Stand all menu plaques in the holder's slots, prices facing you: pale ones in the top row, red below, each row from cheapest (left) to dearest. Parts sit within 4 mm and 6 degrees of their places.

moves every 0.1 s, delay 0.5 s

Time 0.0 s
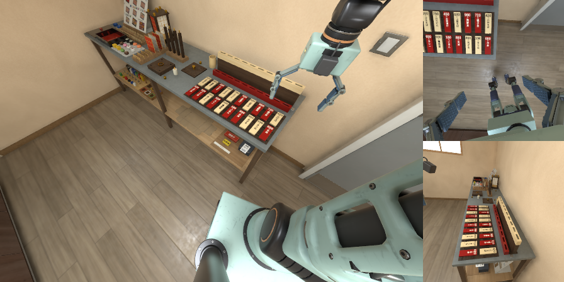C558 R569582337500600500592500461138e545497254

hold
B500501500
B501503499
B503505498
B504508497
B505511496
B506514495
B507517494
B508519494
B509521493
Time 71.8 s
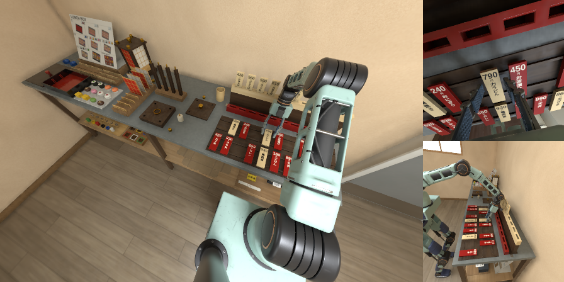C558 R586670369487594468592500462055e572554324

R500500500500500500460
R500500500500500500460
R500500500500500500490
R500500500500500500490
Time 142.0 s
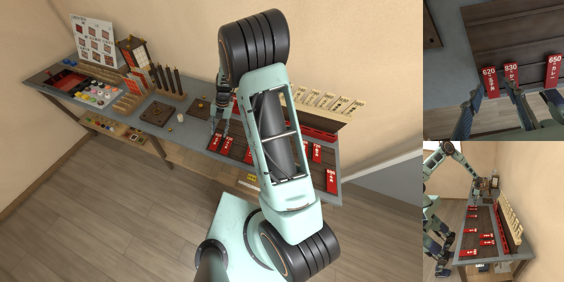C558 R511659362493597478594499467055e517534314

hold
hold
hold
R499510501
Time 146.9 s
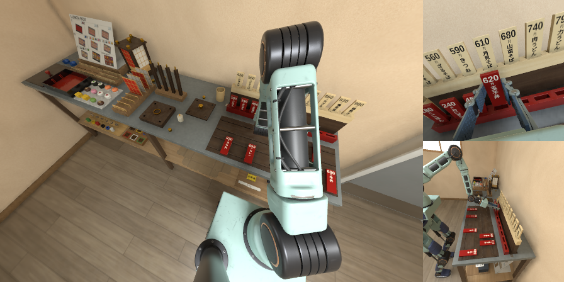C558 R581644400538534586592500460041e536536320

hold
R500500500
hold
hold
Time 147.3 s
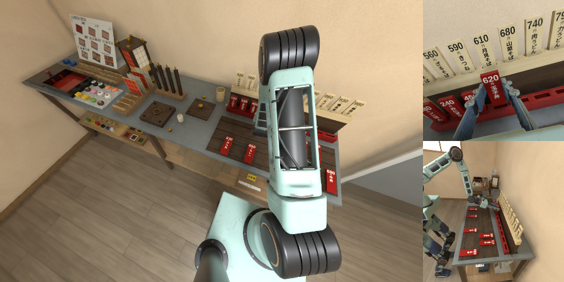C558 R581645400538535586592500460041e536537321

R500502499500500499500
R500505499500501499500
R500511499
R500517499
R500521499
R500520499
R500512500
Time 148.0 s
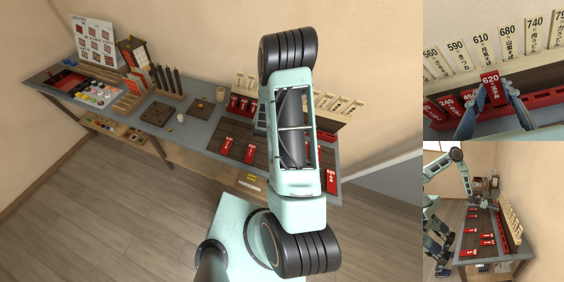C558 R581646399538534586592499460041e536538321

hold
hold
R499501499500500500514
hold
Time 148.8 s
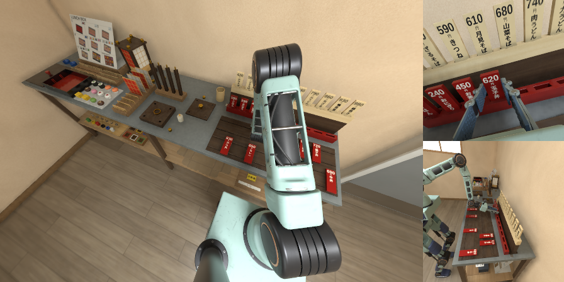C558 R581655399539534586591499459043e536547326

hold
hold
R495497489495500502500
R491495479491499504500
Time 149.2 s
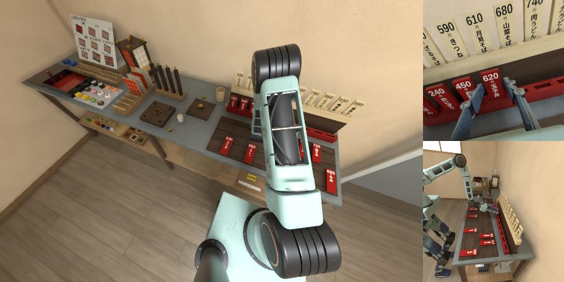C558 R581655399539534586591499459055e536547326

R489493476487499505500
R490495477485499506500
R490494476484498507500
R490494475483498507500
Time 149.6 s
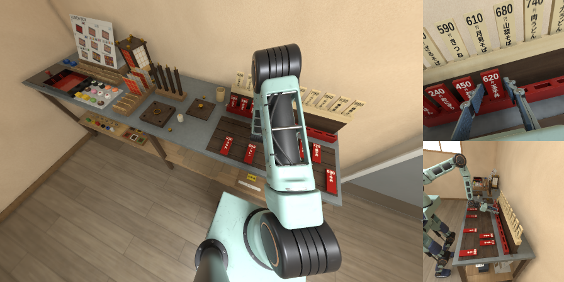C558 R581655398538535585591499459055e536547326

R491494477483498507500
R491495478483498506500
R491496477483498506500
R490497475483499506500
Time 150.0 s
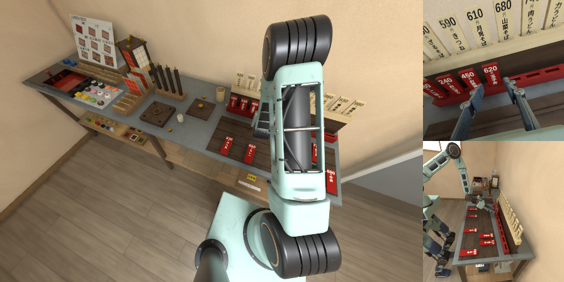C558 R576653388533554577592499461055e536533317

R490499475483499506500
R489501475483499506500
R489504474483500506500
R489506474483500506500
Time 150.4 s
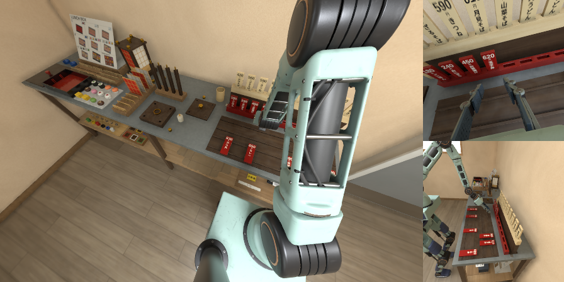C558 R572651378525575561593499464055e539519305

R489507475483500506500
R489508474483501507500
R489508474483501507500
R490508475483501506500
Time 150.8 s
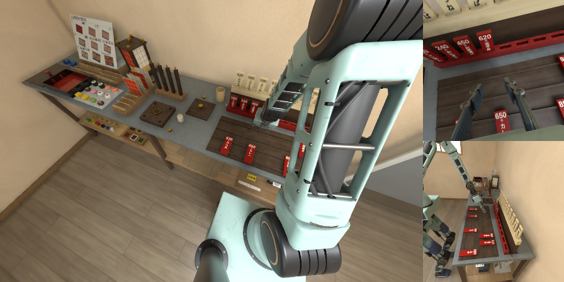C558 R567650366516590541594499466055e541512297

R491508478483501506500
R491508482483502507500
R494508486484502507500
R496508489484501507500
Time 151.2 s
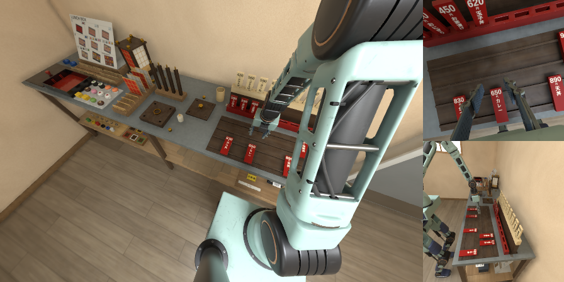C558 R562654355507598516594499465055e542512296

R497509494484501507500
R499509498485501507500
R500506499490501504500
hold
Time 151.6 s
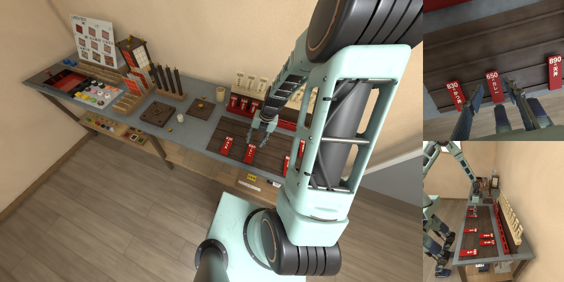C558 R558657345496599488593499463055e545518304

hold
hold
hold
R500510500
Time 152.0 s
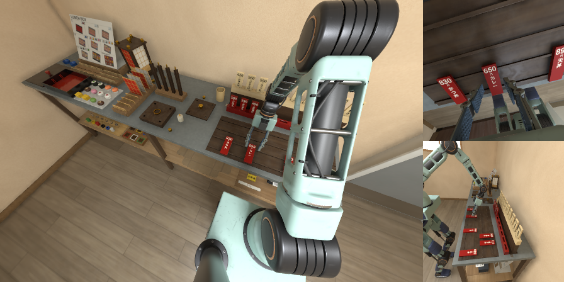C558 R557660343487594469592500462055e549526311

R499521499
R499525499
R500522500
R500513500
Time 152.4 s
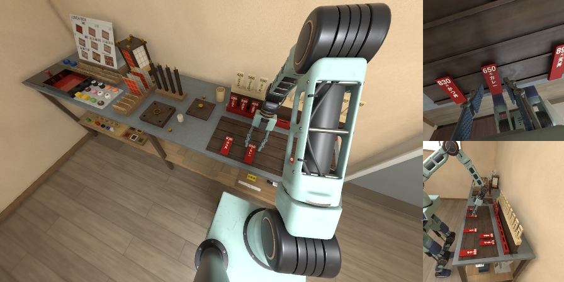C558 R557661343487594468592500462055e549527313

R500504500
R500500500
hold
R500500500500500500460
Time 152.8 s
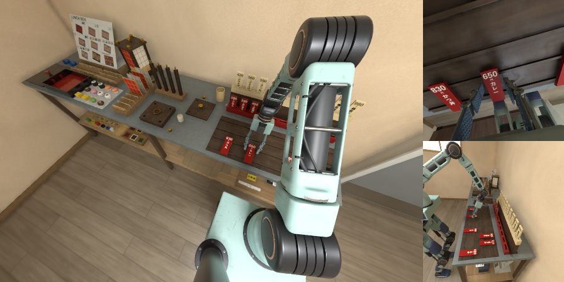C558 R557669343487594467592499462055e550532317

R500500500500500500460
R500500500500500500460
R500500500500500500460
R500500500500500500490
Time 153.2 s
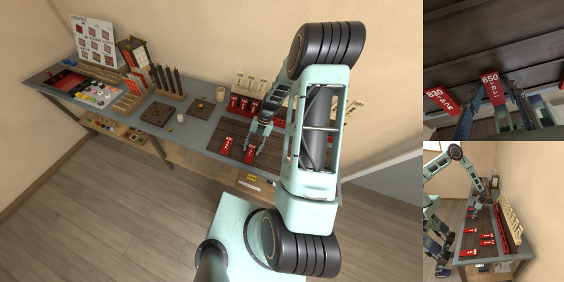C558 R557671343487594468592499462055e550534318

R500500500500500500490
R500497500501500500490
R501484501502500499500
R502471502504500498500
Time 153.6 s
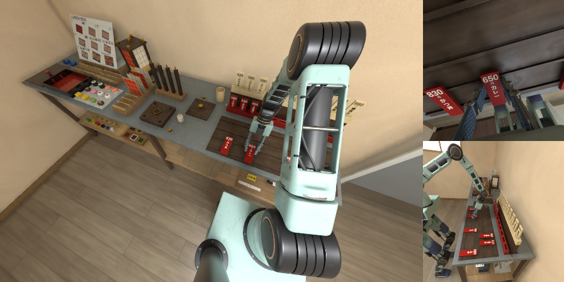C558 R557671343487594468592500462041e550534318

R504470505510500496500
R507476508514500494500
R511481512516500493500
R514483516517500493500
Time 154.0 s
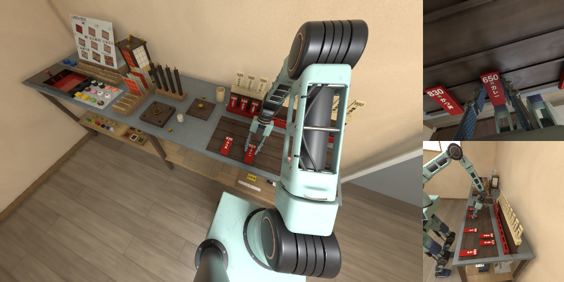C558 R557670343487594469592500462041e550533318

R517484519517500493500
R519485522517500492500
R520486524517500492500
R520486525517500493500
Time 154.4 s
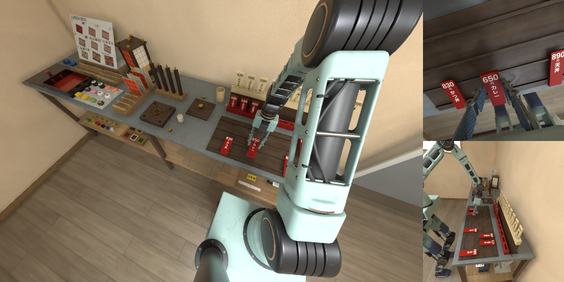C558 R559658346494599485592500462041e548521307

R520487524517500493500
R520488524517501493500
R520489524517501493500
R520489524517500493500
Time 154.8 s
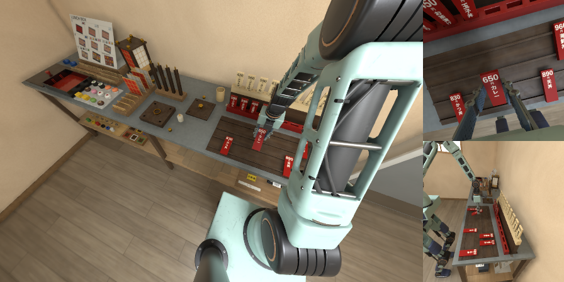C558 R568651356507599514592499461041e546512296

R520490523517500493500
R519492522517500493500
R518493521518500492500
R518494519518500492500
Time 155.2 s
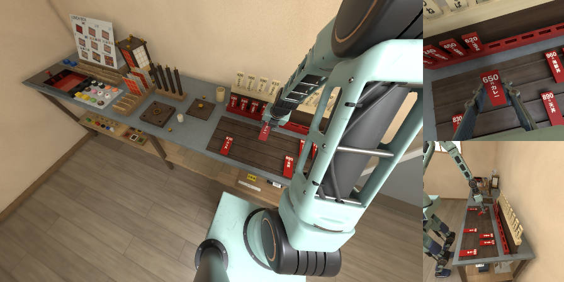C558 R577645367517591539592499460041e547510293

R516496519517500493500
R516497521517500493500
R514499521518500493500
R512500520518500493500
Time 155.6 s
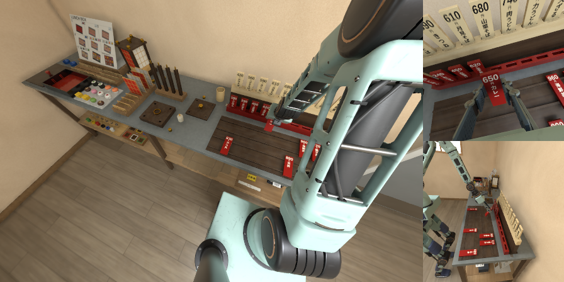C558 R585642375525578558592500461041e549511294

R510504522516500493500
R509507522514500494500
R506509514509500497500
R502508504
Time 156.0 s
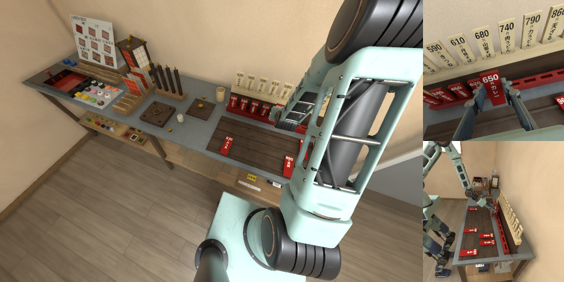C558 R593640385534554577592500460041e554520305

R500505499
R500504499
R500503500
R500502500
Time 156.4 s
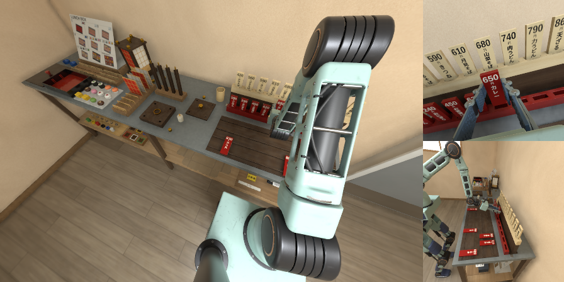C558 R597643393537535586592500460041e556534317

hold
hold
hold
R500503499500501500500
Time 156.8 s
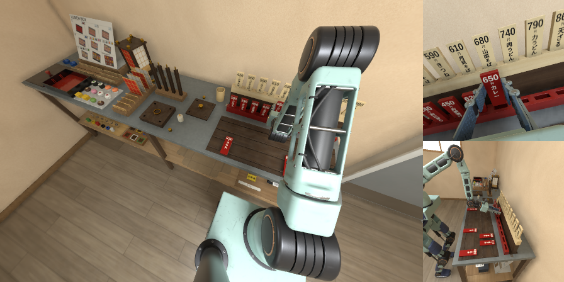C558 R597645393537535586592500461041e557535318

R500508498500502499500
R499514499
R499518499
R500520500
R500519499
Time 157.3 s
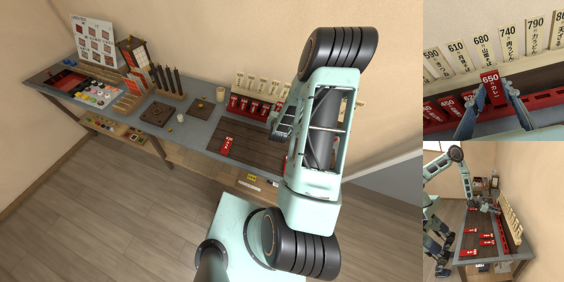C558 R597645393537535586592500460041e557536318

R500512500
hold
hold
R500501499500500500514
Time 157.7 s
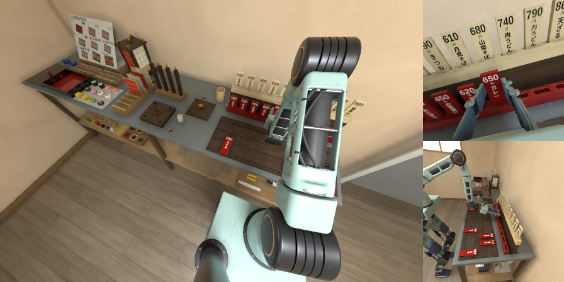C558 R596651393539534586591499459041e557541322

hold
hold
hold
hold
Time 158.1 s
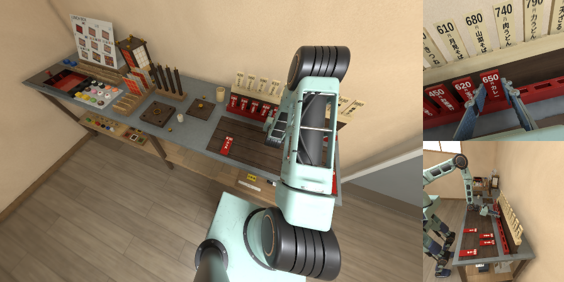C558 R597655393539534586591499459041e557546324

hold
hold
R494498489495501503500
R490495478489502505500
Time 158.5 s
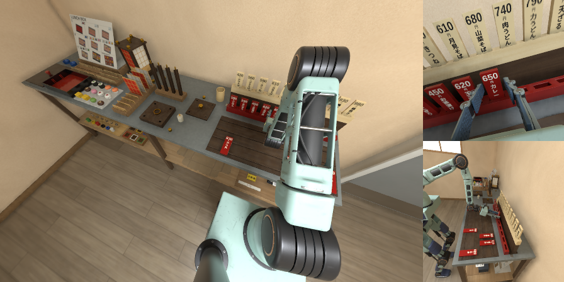C558 R597656393539534586591500459055e558546324

R492492473486504506500
R497493473485506507500
R505494470484507508500
R514494466484507508500
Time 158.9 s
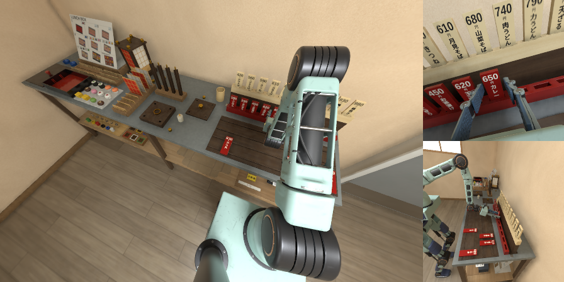C558 R596656392539535585591500459055e557546324

R524494464485508509500
R530494462485508509500
R532495460485507509500
R532497459485506510500
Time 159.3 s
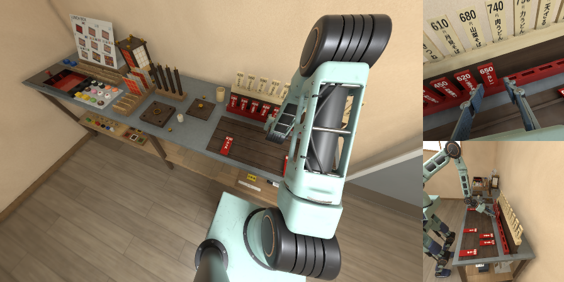C558 R594653380540556573588499453055e554531315

R533500458485505510500
R533502457485503510500
R532504458486501511500
R532506457486499511500
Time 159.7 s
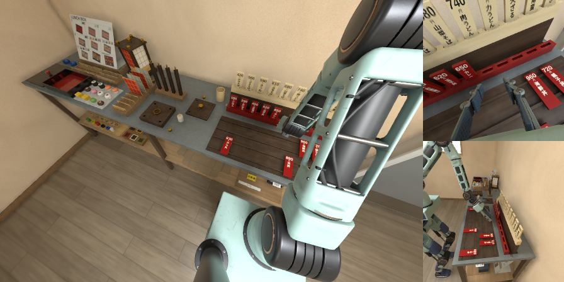C558 R604650364538575554582499443055e557517302

R532507457486497511500
R532507457486495510500
R533508457485494510500
R532508459485493510500
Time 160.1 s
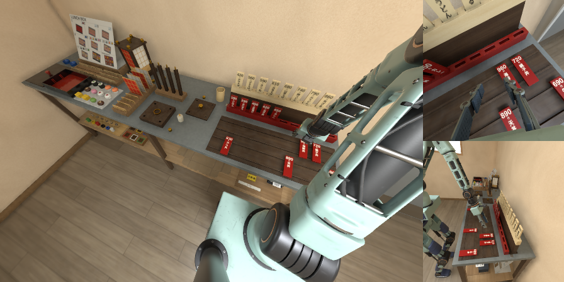C558 R620651343526592531579498438055e573512286

R532508461485493509500
R532508465485493508500
R528508471485492508500
R523509478484492508500
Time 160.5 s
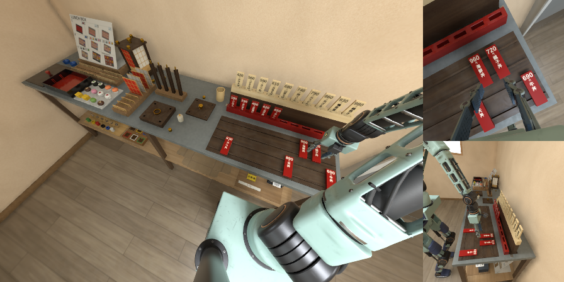C558 R632653326511598514582499443055e585514279

R516510486484494507500
R508509494485495506500
R503505498490497504500
hold
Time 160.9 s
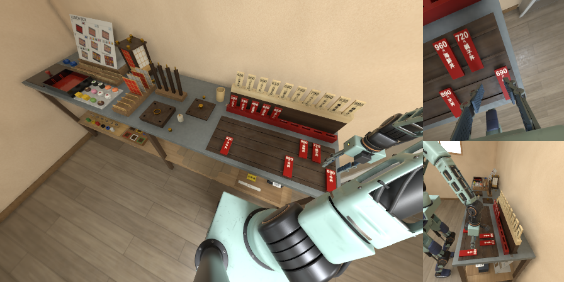C558 R648657308495599489589500455055e601527279

hold
hold
R497511501
R495521501
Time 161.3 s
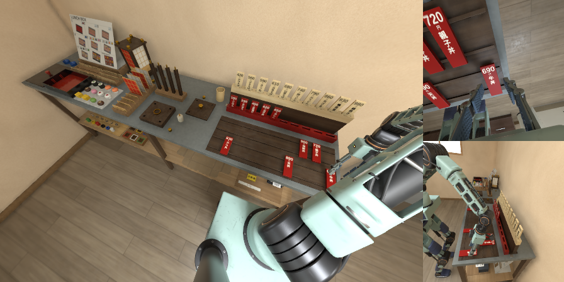C558 R652660304487594469592500462055e606537286

R497525501
R499522501
R500514500
hold
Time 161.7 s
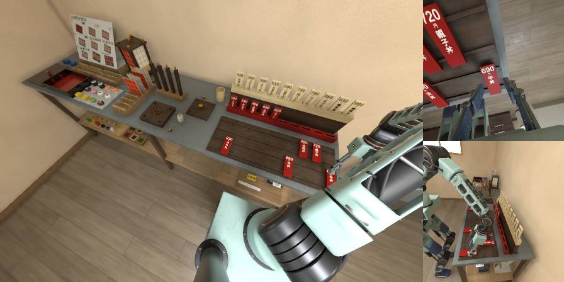C558 R652661304487594468592500462055e607539288

hold
hold
hold
hold
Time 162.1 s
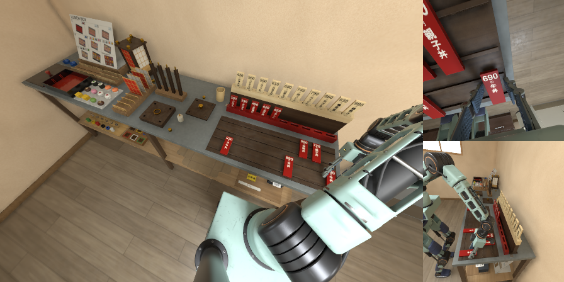C558 R651671305487594468592500462055e609545290

R500500500500500500460
R500500500500500500460
R500500500500500500460
R500500500500500500460
R500500500500500500490
R500500500500500500490
